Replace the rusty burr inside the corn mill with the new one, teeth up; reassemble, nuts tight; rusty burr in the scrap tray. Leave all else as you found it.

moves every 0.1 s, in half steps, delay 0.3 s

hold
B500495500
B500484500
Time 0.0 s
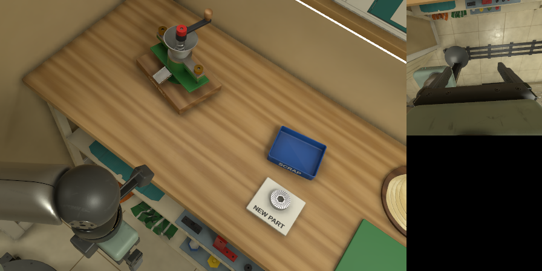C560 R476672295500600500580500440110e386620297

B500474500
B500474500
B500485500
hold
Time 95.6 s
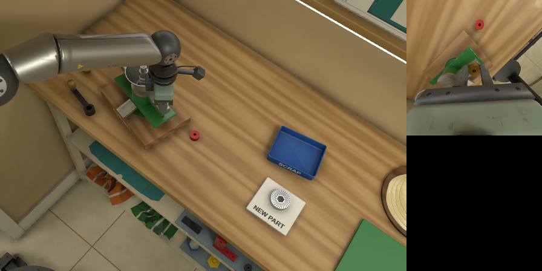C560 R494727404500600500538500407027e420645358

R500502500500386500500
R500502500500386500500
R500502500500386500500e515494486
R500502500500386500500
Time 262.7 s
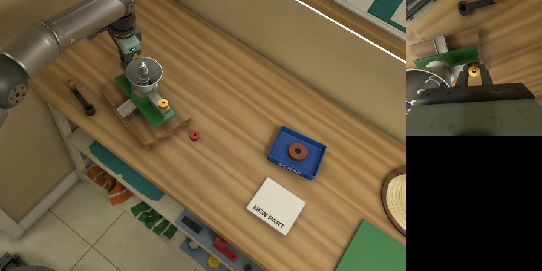C560 R466727439500600500447500585026e420652362

R500500500500546500500
R500500500500594500500
R500500500500610500500
R500500500500610500500
R500500500500610500500
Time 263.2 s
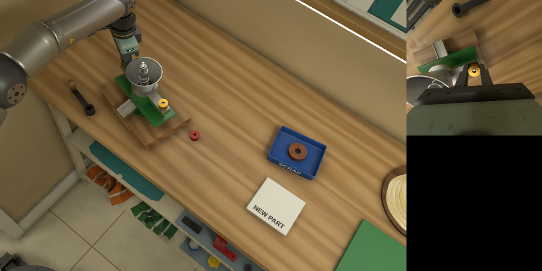C560 R466727439500600500480500598026e419652363

R500500500500612500500
R500500500500612500500e480504512
R500500500499610498500
R500500500499610498500
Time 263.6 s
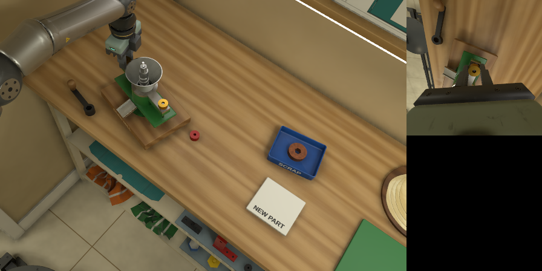C560 R466727439500600500560500580026e417653364

R500500500500612500500
R500500500500612500500
R500500500500610500500
R500500500500610500500
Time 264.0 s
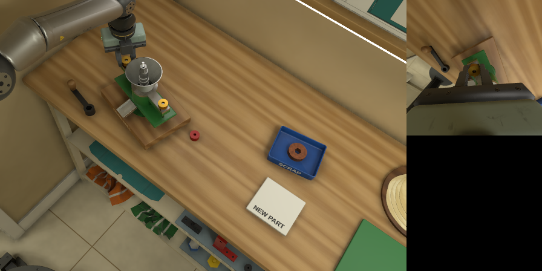C560 R466727439500600500600500498026e413654367

R500500500500610500500
R500500500500610500500e484510511
R500500500500612500500
R500500500500612500500
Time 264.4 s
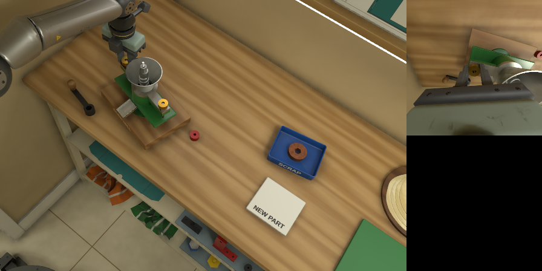C560 R466727439500600500565500424026e411655368

R500500500500610500500
R500500500500610500500
R500500500500612500500
R500500500500610500500
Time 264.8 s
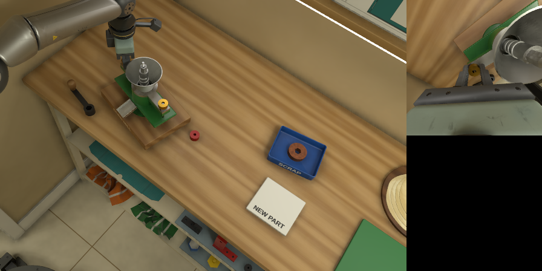C560 R466727439500600500486500401026e408657370

R500500500500610500500
R500500500500612500500e488514510
R500500500500612500500
R500500500500610500500
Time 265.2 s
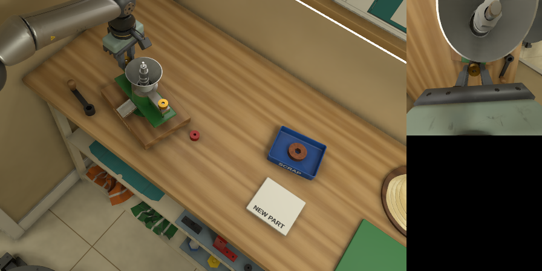C560 R466727439500600500417500445026e406658371

R500500500500602500500
R500498500500564500500
R500498500500524500500
hold
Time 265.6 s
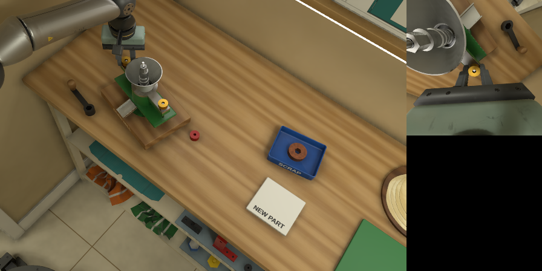C560 R466727439500600500401500513026e404661373

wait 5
R500496500
hold
hold
R500496500500500500510
hold
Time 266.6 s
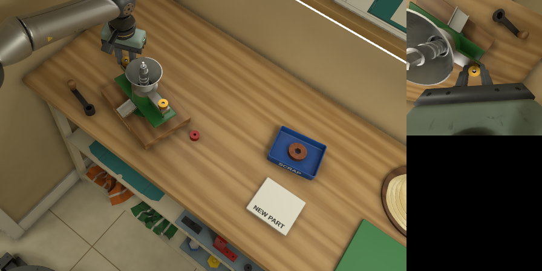C560 R466727439500600500403500523026e404661373

hold
hold
R500502500500474500500
R500502500500430500500
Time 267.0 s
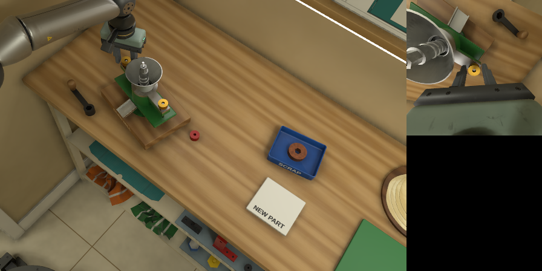C560 R466727439500600500403500523036e404661373

R500500500500400500500
R500500500500390500500e505494496
R500500500500388500500
R500502500500388500500
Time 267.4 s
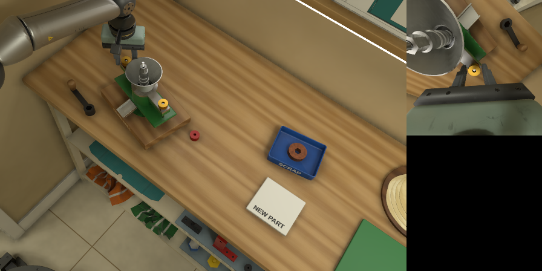C560 R466727439500600500402500478036e405660372

R500500500500390500500
R500500500500390500500
R500500500500390500500
R500500500500388500500e507496496
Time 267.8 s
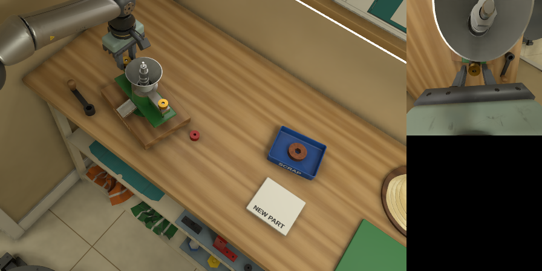C560 R466727439500600500452500412036e407658371

R500498500500390500500
R498500501500390500500
R499500498500388500500
R502500499500388500500
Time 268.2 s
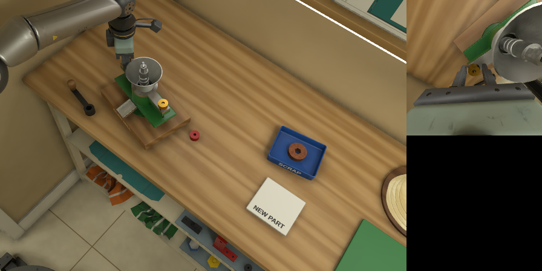C560 R466727439500600500533500406036e409656369

R500500500500390500500
R500500500499390498500
R500500500499390498500
R500500500500388500500e509496495
